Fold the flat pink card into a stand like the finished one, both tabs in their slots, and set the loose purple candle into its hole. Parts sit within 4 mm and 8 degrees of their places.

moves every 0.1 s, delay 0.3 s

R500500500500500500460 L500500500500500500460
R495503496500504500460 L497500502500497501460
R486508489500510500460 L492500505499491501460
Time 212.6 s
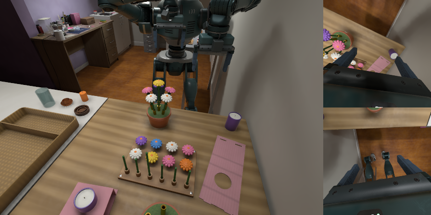C540 R509560434500600499400500504110e440516461 L548569390500600500600500496110e593514451

R478513483500515500460 L487499507499486502460
R475515480500517500460 L483499508498484503460
R474516478500519500460 L482499509498483503460
R473516478500519500460 L482500509499482504460
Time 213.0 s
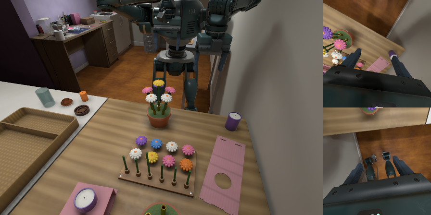C540 R502563429500600499402500520073e436518462 L545569393498600499599502511074e593513451

R473517478500519500460 L482500509500482504460
R473516478500519501467 L483499509500483504468
R473516478500519501500 L483499510499483504500
R473516478500519500500 L483499510499482504500e497490505
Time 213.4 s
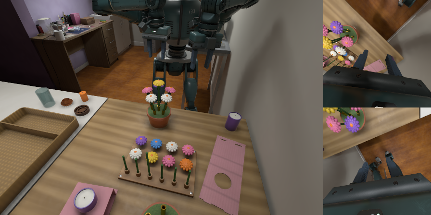C540 R492569421500600500410500543042e431523463 L538569396494600497594507533043e593511452

R473517478500520500500 L482499509500482504500
R473517478500520500500e495504502 L482499509500482504500
R474516479499519500500e496504501 L482500509501482505500
R473515479499519501500 L483500509501482505500
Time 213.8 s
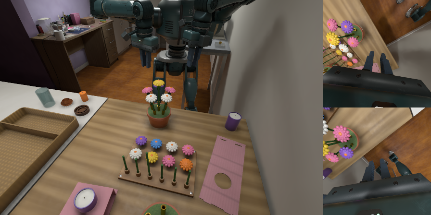C540 R479577411500600500428500570018e427527465 L530569401489599493580513559020e592507454

R473516479500519501500 L483500510501483505500
R473517478500519500500 L483499510501483505500
R473516478500518500500 L483499509501483505500
R473516478499519500500 L482500509501483505500
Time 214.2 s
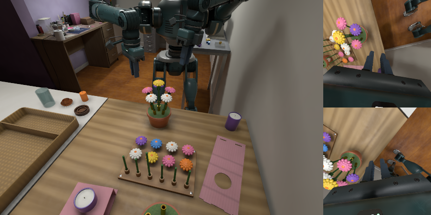C540 R468583403500600500448500586018e426530465 L523569405485599492563516576020e590504456

R474516478499519501500 L482500509501483505500
R473517479500519501500 L482499510502482505500
R473516479500519500500 L483499509502483505500e490491506
R473517478500519500500 L482500509502483505500e489490507
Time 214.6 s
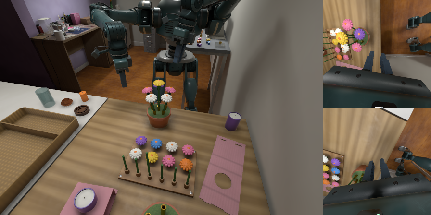C540 R457590394500600500474500597018e427534463 L516568409480597489541519589020e587502457

R476515480499517501500 L484499508502484505500
R480513484499515501500 L487499508502487505500
R486508490500510500500 L492500505501492503500
R494503495500504500500
